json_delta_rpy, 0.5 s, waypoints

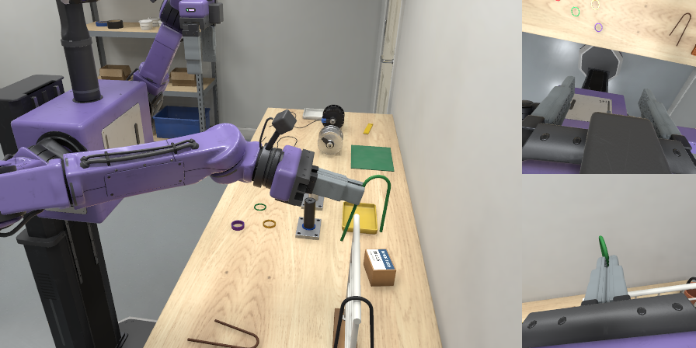R 675 -330 330, 97 0 -23, 0 -100 0, 4. L 356 -45 449, 0 0 -100, 0 -100 0, 94. Camera 641 -932 670, -16 87 -47, 98 18 -1

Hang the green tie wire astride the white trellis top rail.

{"right": {"position": {"x": -16.8, "y": 0.4, "z": -87.9}, "rotation": {"roll": 0.3, "pitch": -5.2, "yaw": -0.1}, "grip": 0.00}, "left": {"position": {"x": 0.1, "y": -0.7, "z": -0.1}}}
